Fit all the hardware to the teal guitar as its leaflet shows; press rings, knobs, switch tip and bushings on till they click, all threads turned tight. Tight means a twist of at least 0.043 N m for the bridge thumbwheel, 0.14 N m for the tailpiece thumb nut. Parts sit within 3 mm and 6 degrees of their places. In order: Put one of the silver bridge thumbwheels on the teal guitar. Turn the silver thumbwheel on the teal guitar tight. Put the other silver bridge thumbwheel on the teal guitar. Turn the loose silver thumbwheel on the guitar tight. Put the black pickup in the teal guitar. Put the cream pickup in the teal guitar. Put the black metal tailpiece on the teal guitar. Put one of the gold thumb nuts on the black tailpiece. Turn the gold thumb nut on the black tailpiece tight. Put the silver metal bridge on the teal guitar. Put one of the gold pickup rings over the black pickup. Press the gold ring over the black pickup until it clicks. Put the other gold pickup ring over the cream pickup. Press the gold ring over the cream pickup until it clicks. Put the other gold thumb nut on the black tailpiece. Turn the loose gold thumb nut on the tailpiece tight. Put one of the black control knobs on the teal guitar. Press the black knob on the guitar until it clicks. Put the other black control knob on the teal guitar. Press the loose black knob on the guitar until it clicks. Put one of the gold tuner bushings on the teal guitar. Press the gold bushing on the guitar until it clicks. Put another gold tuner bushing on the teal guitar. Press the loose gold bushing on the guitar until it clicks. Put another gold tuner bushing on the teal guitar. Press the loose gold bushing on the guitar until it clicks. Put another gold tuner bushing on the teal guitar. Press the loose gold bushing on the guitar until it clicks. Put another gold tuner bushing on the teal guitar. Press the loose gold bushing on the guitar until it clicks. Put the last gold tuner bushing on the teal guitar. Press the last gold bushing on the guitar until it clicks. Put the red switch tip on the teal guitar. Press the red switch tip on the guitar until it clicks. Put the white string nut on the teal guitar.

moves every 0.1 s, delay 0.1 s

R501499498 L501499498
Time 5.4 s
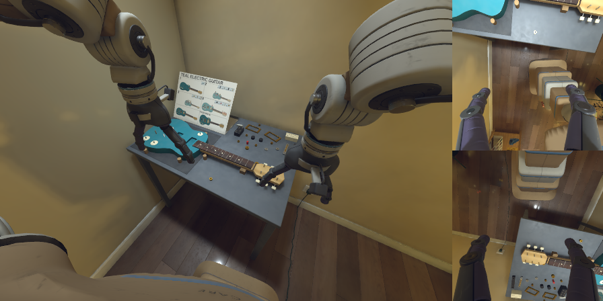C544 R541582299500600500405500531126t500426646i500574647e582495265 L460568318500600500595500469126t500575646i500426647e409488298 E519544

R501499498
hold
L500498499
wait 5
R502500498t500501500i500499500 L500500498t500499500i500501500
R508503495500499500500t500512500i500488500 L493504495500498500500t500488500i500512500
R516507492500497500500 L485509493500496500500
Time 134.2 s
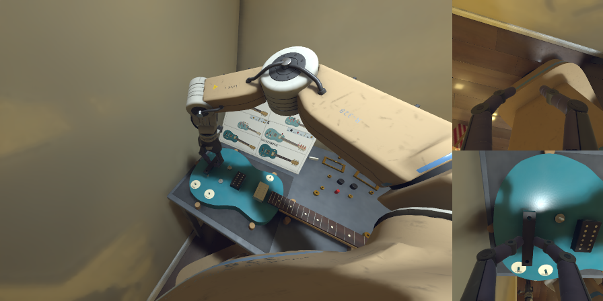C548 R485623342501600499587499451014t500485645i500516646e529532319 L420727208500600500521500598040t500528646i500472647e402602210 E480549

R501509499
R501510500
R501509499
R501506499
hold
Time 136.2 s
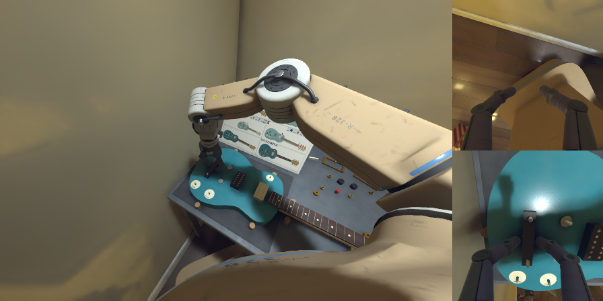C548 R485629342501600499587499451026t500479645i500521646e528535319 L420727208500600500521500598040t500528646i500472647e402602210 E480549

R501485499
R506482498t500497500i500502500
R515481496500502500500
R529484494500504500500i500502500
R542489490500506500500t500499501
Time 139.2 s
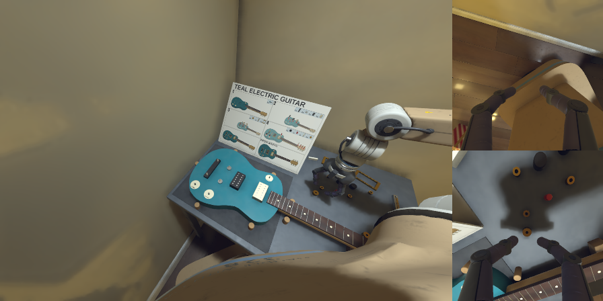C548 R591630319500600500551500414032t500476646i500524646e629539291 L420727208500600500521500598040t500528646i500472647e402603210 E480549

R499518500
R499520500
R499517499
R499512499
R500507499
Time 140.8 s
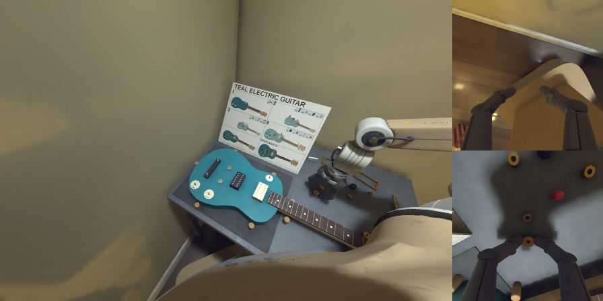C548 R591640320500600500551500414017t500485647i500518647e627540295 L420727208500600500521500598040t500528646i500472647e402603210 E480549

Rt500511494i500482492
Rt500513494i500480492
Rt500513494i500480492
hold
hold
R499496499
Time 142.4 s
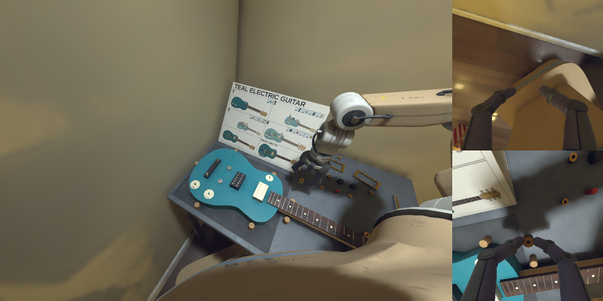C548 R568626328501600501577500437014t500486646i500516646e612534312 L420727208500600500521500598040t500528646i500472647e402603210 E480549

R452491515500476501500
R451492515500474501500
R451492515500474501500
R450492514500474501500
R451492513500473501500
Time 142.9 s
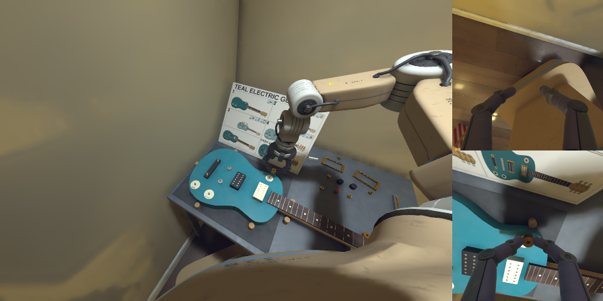C548 R541623337500600500598500479014t500486646i500516646e588531325 L420727208500600500521500598040t500528646i500472647e402603210 E480549

R451492513500473501500
R451492513500474501500
R451492513501474500500
R451491513501474500500
R451491513501475501500
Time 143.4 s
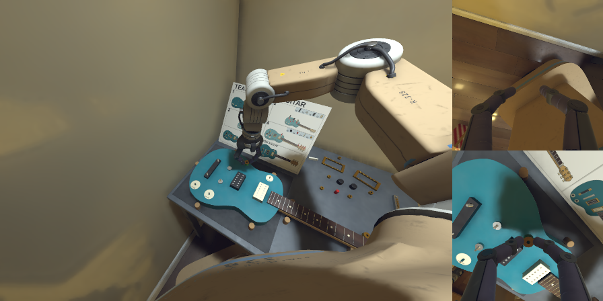C548 R515620344500600500596500529014t500486646i500516646e561529328 L420727208500600500521500598040t500528646i500472647e403603210 E480549

R452493513501476501500
R456496512501478500500
R460499511501480500500
R472505508501486500500
R483510505501491500500
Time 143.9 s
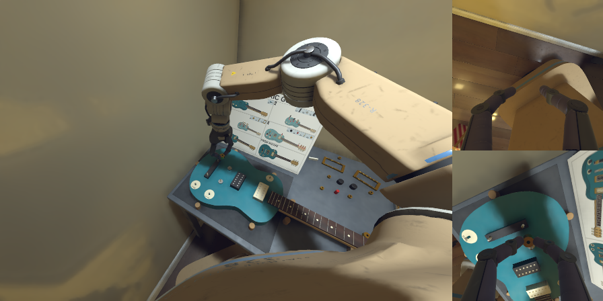C548 R493619350501600500579500562014t500486646i500516646e535530322 L420727208500600500521500598040t500528646i500472647e403603210 E480549

R492507503
R499502501501499501500
hold
hold
hold
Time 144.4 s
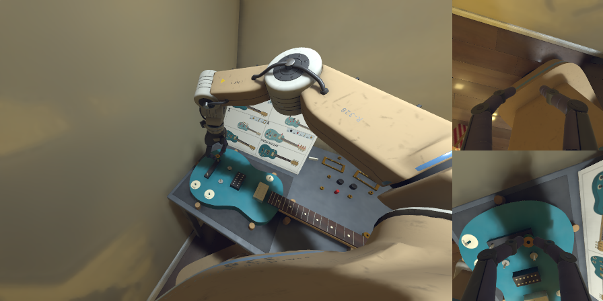C548 R490622351500600501576500565014t500486646i500516646e532532320 L420727208500600500521500598040t500528646i500472647e403603210 E480549

hold
R502499499
R504499499
hold
hold
hold
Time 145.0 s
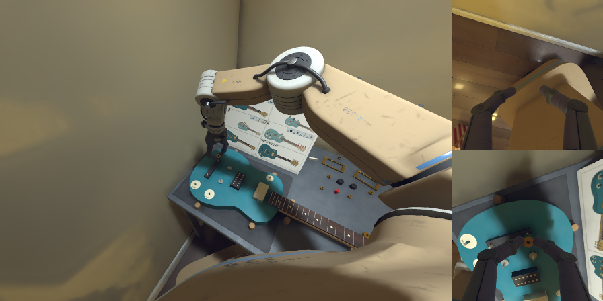C548 R491622351500600501576500565014t500486646i500516646e533531321 L420727208500600500521500598040t500528646i500472647e403603210 E480549

R500501498
R499503497
R500503498
R501502499
R501503499
R501504499
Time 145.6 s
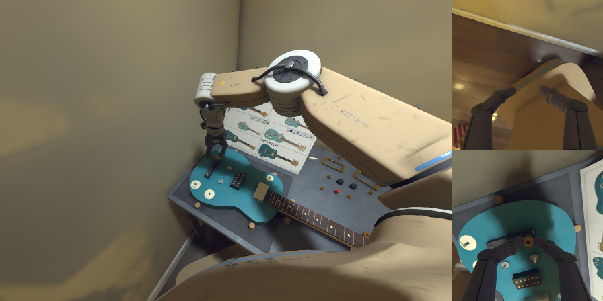C548 R490624350500600501576500565014t500486646i500516646e532533320 L420727208500600500521500598040t500528646i500472647e403603210 E480549

R502505499
R502506499
R501504499
R501501499
hold
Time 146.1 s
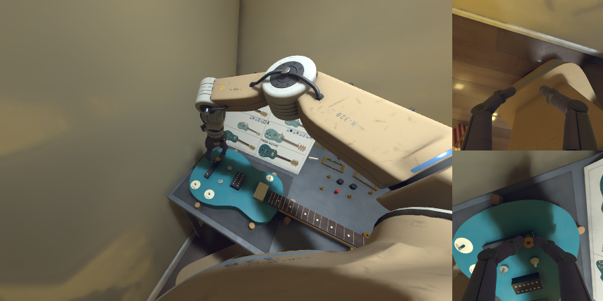C548 R490626350500600501576500565014t500486645i500517646e531535320 L420727208500600500521500598040t500528646i500472647e403603210 E480549

hold
R501499499500515500500t500514494i500476489
R501499499500531500500t500518492i500471485
R501500500500543500500t500519491i500470484
R501499500500549501500
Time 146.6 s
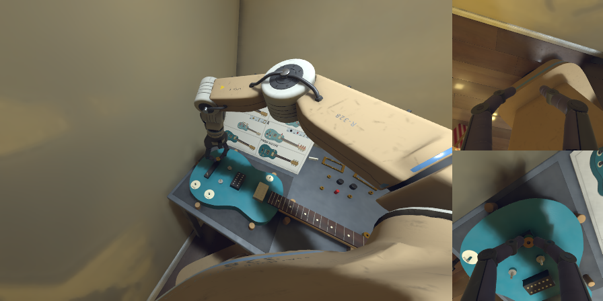C548 R490626351501600500595499531013t500487645i500516646e530537320 L420727208500600500521500598040t500528646i500472647e403603210 E480549

R501499499500552501500i500470485
R501499499500553500500e497504497
R501499499500553500500
R501499499500552500500e498500498
R501499499500552500500
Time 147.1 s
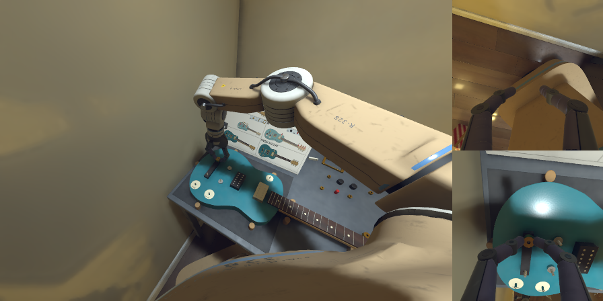C548 R490626351500600500579500439013t500487645i500516646e530539320 L420727208500600500521500598040t500528646i500472647e403603210 E480549

R501499499501553500500e499499499
R501499499501553501500
R501499499500554501500e500501500
R501499499500552501500e499500500
R501499499500552500500e498500499
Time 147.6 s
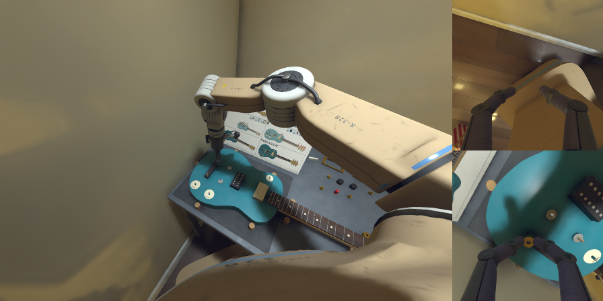C548 R491627351500600500493500400013t500487645i500516646e531539320 L420727208500600500521500598040t500528646i500472647e403603210 E480549

R501499498500552500500e499500499
R501499498500554500500e499499500
R501499499500554501500
R500499498500553501500e501502500
R500499498500552500500e498498498
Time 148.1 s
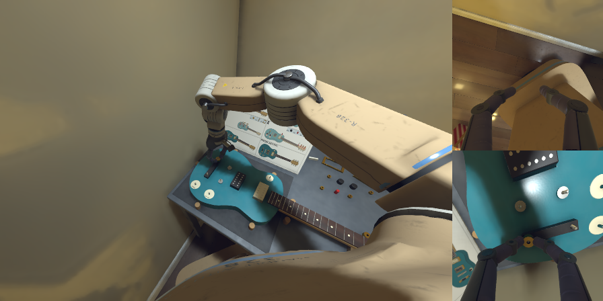C548 R491626351500600500413500451013t500486646i500516646e532539321 L420727208500600500521500598040t500528646i500472647e402603210 E480549

R500499499500552500500
R500499499501553500500e499501499
R500499499501553500500
R500499499500553501500e500500500
R500499499500552501500
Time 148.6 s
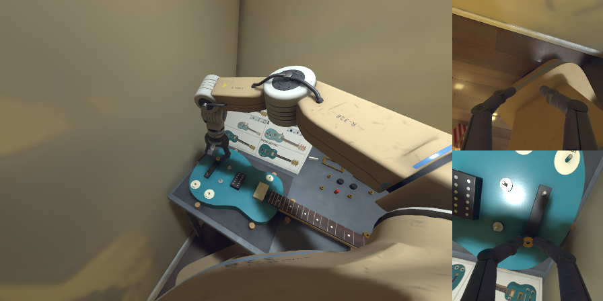C548 R491626350500600500411500545013t500486646i500515646e532538321 L420727208500600500521500598040t500528646i500472647e402603210 E480549

R500499499500552500500e497500498
R500499499500553500500
R500499499501545500500
R501499499500537501500t500515494i500478490
R501499499500522501500t500505498i500492497
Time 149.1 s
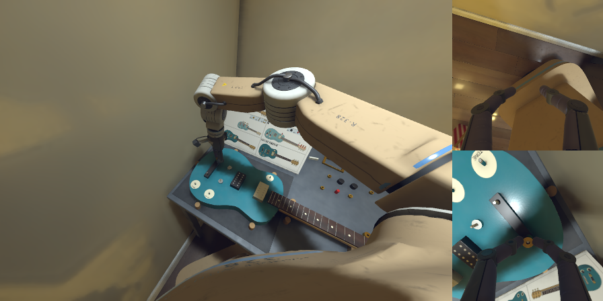C548 R490626350500600500476500597013t500486646i500515646e532540321 L420726208500600500521500598040t500528646i500472647e402602210 E480549

R501499499500508500500t500499500i500501500
Rt500497500i500503500
Rt500496500i500505500
hold
Rt500496500i500502500
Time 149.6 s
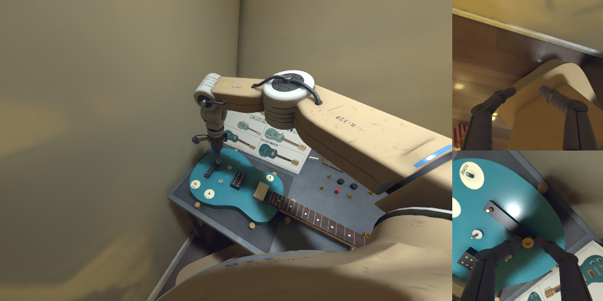C548 R490626350500600500483500599023t500481646i500520646e531540320 L420726208500600500521500598040t500528646i500472647e402602210 E480549

hold
R502498499500498500500i500501501
R502498499500485500500
R502499499500469500500e499492499
R502499499500457500500
R502498498500450500500
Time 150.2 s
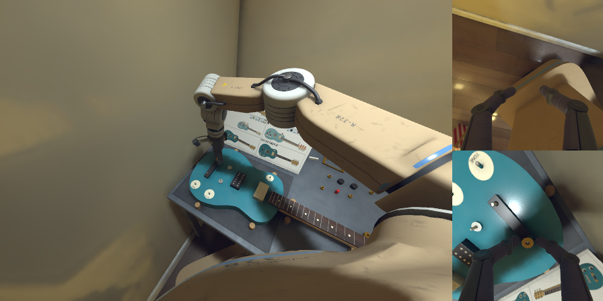C548 R490626350500600500453500588027t500478646i500522647e531538320 L420727208500600500521500598040t500528646i500472647e402603210 E480549

R502498499500447501500
R503499500500447501500
R502499500500446500500
R501498499500446500500
R501498499500447500500
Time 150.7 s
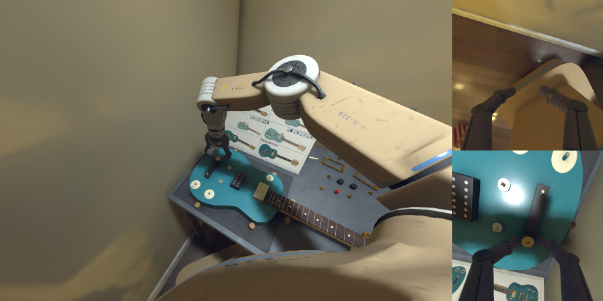C548 R490626350500600500400500510027t500478646i500522647e532533320 L420727208500600500521500598040t500528646i500472647e402603210 E480549

R502499499500446500500e498497498
R502498500500445500500e498503499
R501499500500446500500
R501499499500447500500e498502498
R501498499500445500500e498503499
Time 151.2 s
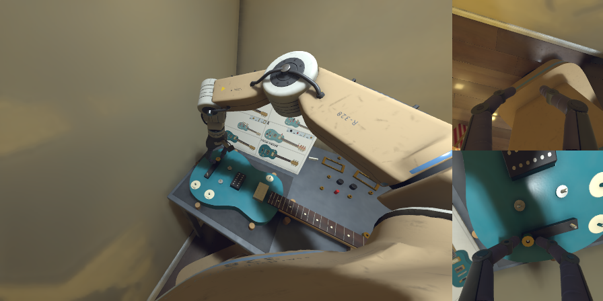C548 R491626351500600500438500421027t500478646i500522647e531533320 L420727208500600500521500598040t500528646i500472647e403603210 E480549

R501499499500446500500
R501498499500446500500e497501499
R501498499500445500500e498504498
R501499499500447500500
R501499499500446500500e497501499
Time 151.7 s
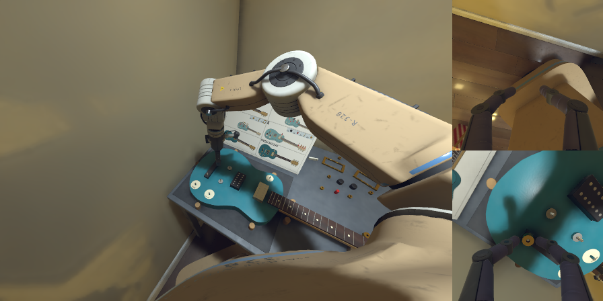C548 R490626351500600500533500406027t500478646i500522647e531532320 L420727208500600500521500598040t500528646i500472647e403603210 E480549

R502498499500446500500e498502501
R502499499500446500500e499501499
R501498499500445500500e499500499
R501499498500445500500e500501500 Le500500500
R502499498500446500500e500501500
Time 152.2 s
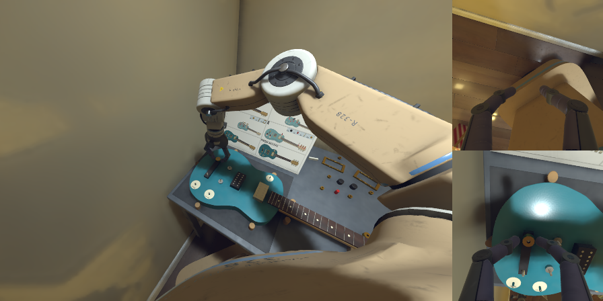C548 R490625350501600500598499478027t500478646i500522647e531531320 L420726208500600500521500598040t500528646i500472647e401601210 E480549

R502497500500447501500e500500501
R502500499500448500500e499503500
R501498499500452500500
R501499499500462500500
R501499499500477500500
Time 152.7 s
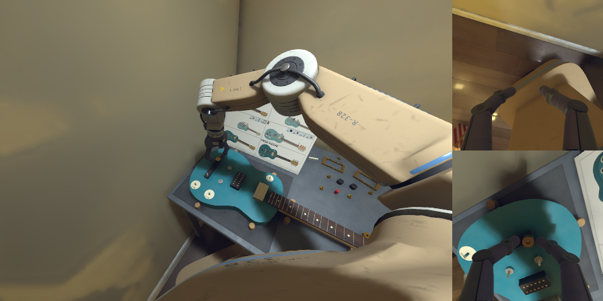C548 R490626350500600500576499565027t500478646i500522647e531531320 L420727208500600500521500598040t500528646i500472647e403603210 E480549

hold
R502498499500499501500
hold
R501499499500500500500
R501499499
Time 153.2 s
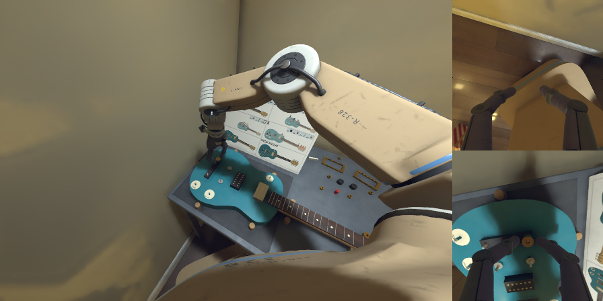C548 R490626351500600500567500574027t500478646i500522647e531531320 L420727208500600500521500598040t500528646i500472647e403603210 E480549

hold
Rt500505500i500494500
hold
Rt500505500i500494500
Rt500505500i500494500
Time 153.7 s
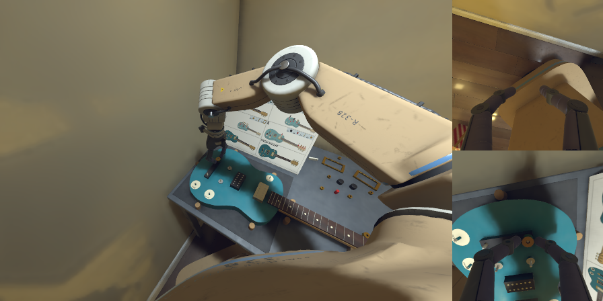C548 R490626350500600500567499574019t500482646i500517647e531531320 L420727208500600500521500598040t500528646i500472647e403603210 E480549

Rt500501500i500497499
Rt500508496i500486494
Rt500515493i500476488
Rt500520490i500470484
R501498499500502500500
R501498499500516500500t500520491
R501498499500531501500t500519491
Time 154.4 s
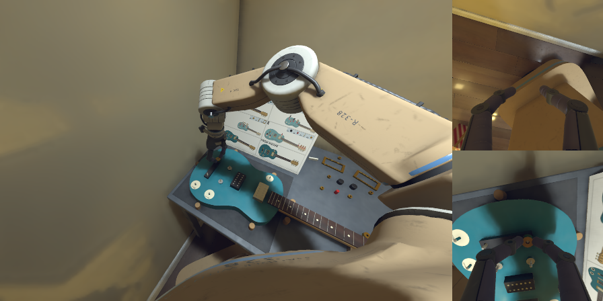C548 R490626350501600500570499572014t500485645i500515646e531531320 L420727208500600500521500598040t500528646i500472647e403603210 E480549

R501498499500543501500
R501498499500551500500
R501498499500553500500
R501498499500554500500
R501498499500555500500
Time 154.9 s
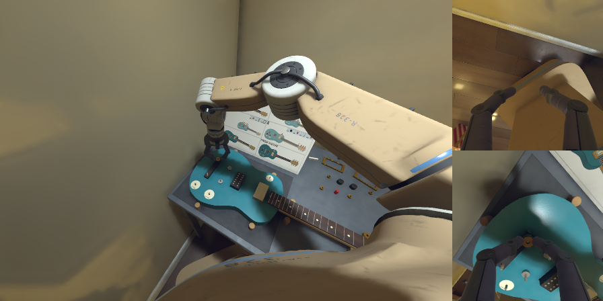C548 R490626351500600500600500494013t500485645i500515646e531536320 L420727208500600500521500598040t500528646i500472647e403603209 E480549

R500498498500554500500
R500498498500554500500e498504498
R500498499500554501500
R500498499501555501500e500501501
R500498499500554500500e497499498
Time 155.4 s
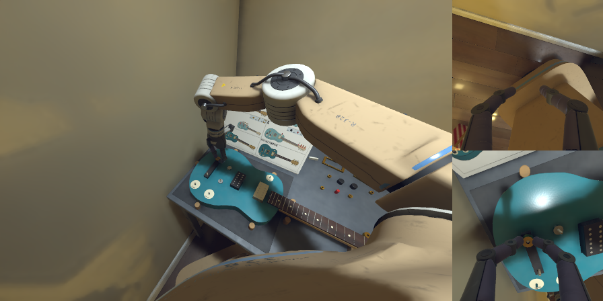C548 R491626351500600500548500412013t500485645i500515646e532538321 L420726208500600500521500598040t500528646i500472647e402602210 E480549

R500498499500554500500e497498497
R500497499500553500500
R500498499501554501500e500500501
R500498499501555501500e501498501
R500497500500555500500e497498498
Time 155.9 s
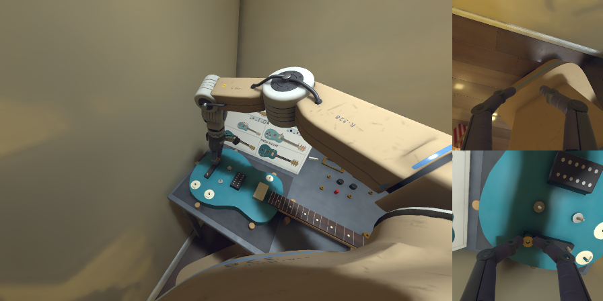C548 R491627350500600500452500412013t500485645i500515646e532539321 L420727208500600500521500598040t500528646i500472647e403603210 E480549

R500498500500553500500
R500497500500554500500e498500499
R500497500501554501500
R500498500501553501500e500499500
R500498500500554501500e498498499
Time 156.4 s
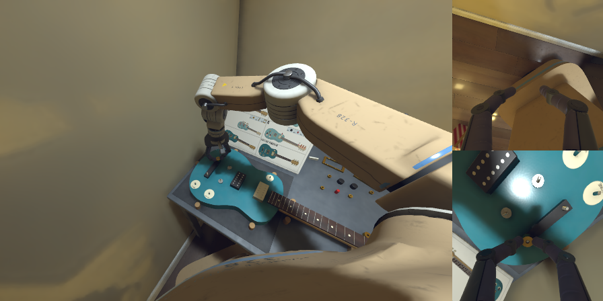C548 R491626350500600500400500493013t500485645i500515646e532538321 L420726208500600500521500598040t500528646i500472647e402602210 E480549

R501497500500555500500e497498498
R501497500500554500500
R501498500501554500500e499501499
R501498500501553500500e499498498
R501497500500548500500
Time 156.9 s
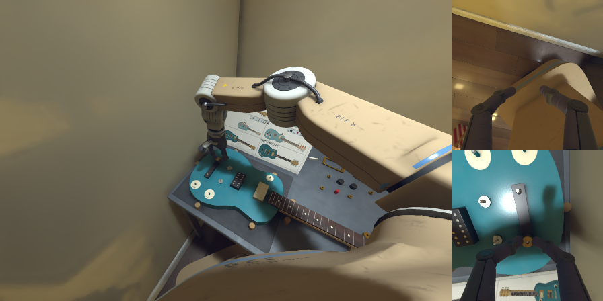C548 R490626350500600500440500580013t500485645i500514646e532538321 L420727208500600500521500598040t500528646i500472647e403603210 E480549

R501497500500539501500t500515494i500478490
R501498499500523501500t500505498i500492497
R502498499500508500500t500499500i500501500
Rt500497500i500503500
R501498499t500496500i500505500
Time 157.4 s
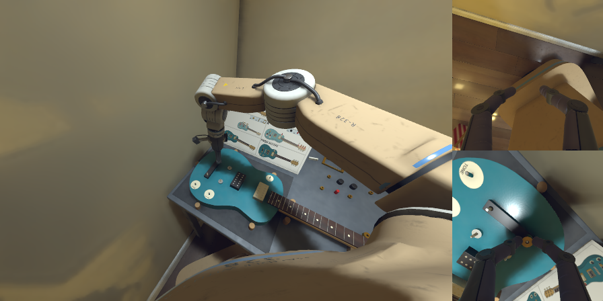C548 R490626350500600500484500599017t500483646i500516647e531540320 L420727208500600500521500598040t500528646i500472647e403603210 E480549

hold
hold
Ri500502500
R502499499501497500500t500499500i500502500
R502499499501484500500
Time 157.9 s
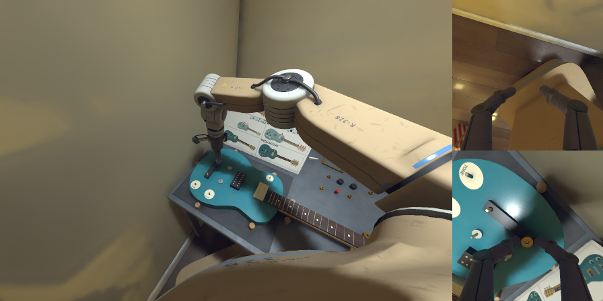C548 R490626351500600500483500599025t500479646i500520647e531540320 L420727208500600500521500598040t500528646i500472647e403603210 E480549

R502498499500469500500
R502498498500457500500e500491501
R502499498500450500500
R502499499500448500500
R501499499499446500500
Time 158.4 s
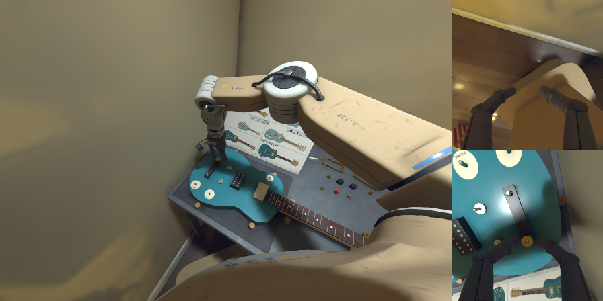C548 R490626351500600501424499565027t500478646i500521647e532536321 L420727208500600500521500598040t500528646i500472647e403603210 E480549

R501498499500445500500
R501498499500445500500
R501498499500446500500
R501499499500446500500e497499500
R502499499500445500500e499504501
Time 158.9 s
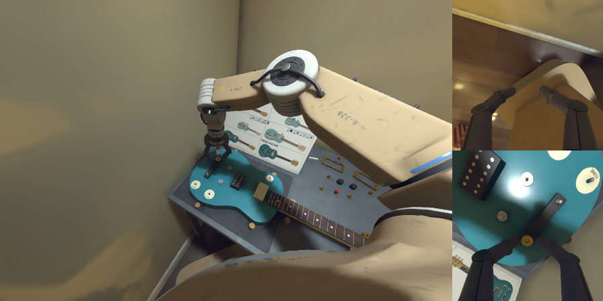C548 R490626351500600500405500470027t500478646i500521647e531532320 L420727208500600500521500598040t500528646i500472647e403603210 E480549

R502499499500446500500
R502498499500446500500e499501499
R501498499500446500500
R501499499500446500500e497502500
R501499499500445500500e497502499
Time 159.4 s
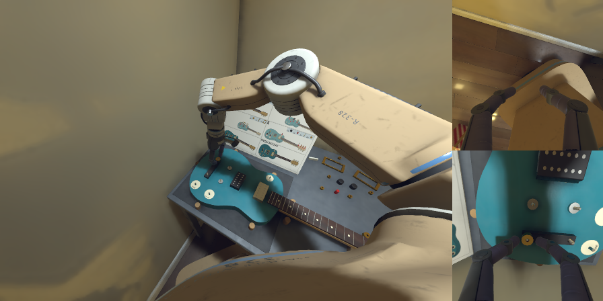C548 R490626351500600500474500403027t500478646i500521647e531532320 L420727208500600500521500598040t500528646i500472647e403603210 E480549

R502499499500447500500e498502500
R501499499500447500500e497504499
R501499499500447500500e497504499
R501499499500446500500
R502498499501445500500e500500500
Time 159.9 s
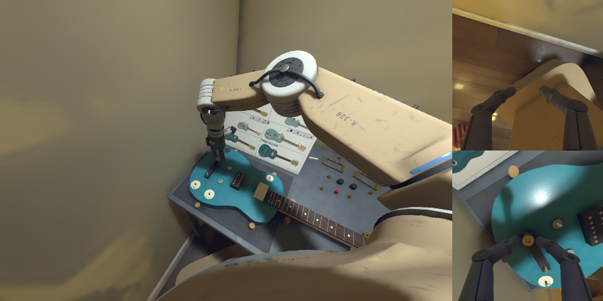C548 R490626350500600500567500426027t500478646i500521647e531532320 L420727208500600500521500598040t500528646i500472647e403603210 E480549

R502498499500446500500e499503499
R502499499500447500500
R501499499500446500500e498500498
R501498499500445500500e499504499
R501499499500447500500
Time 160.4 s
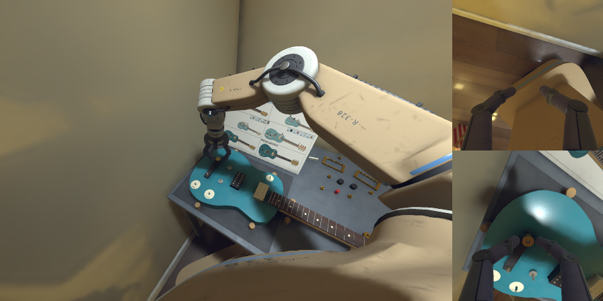C548 R490626350501600500599499517027t500478646i500521647e531532320 L420727208500600500521500598040t500528646i500472647e402603210 E480549

R502499499500453500500e498498501
R502498499500461500500
R502498500500477501500
R501499499
R501499499500499500500
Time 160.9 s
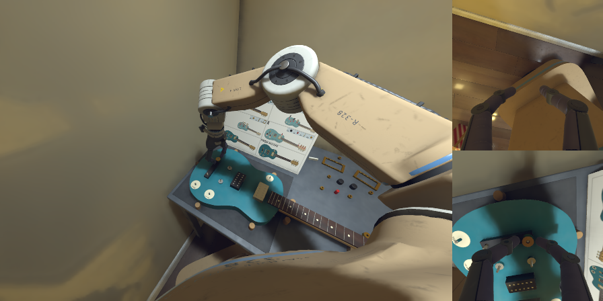C548 R490626351500600501567500574027t500478646i500521647e531530320 L420727208500600500521500598040t500528646i500472647e403603210 E480549

hold
hold
Rt500505500i500495500
hold
Rt500505500i500495500
